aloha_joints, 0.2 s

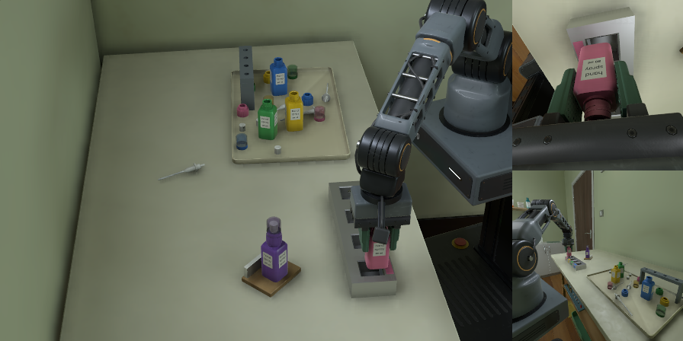R joints -40 47 64 0 69 -33, 504 372 103, 0 -1 -100, 96 -29 0, 37. Torso joints 408. Base. Camera 1086 1373 1082, -27 -76 -58, -93 36 -3
[-0.698, 0.821, 1.118, -0.006, 1.211, -0.574, 0.39, 0.408, 0.000, 0.000, 0.000]

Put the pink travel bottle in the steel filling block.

[-0.697, 0.826, 1.111, -0.006, 1.213, -0.575, 0.00, 0.408, 0.000, 0.000, 0.000]
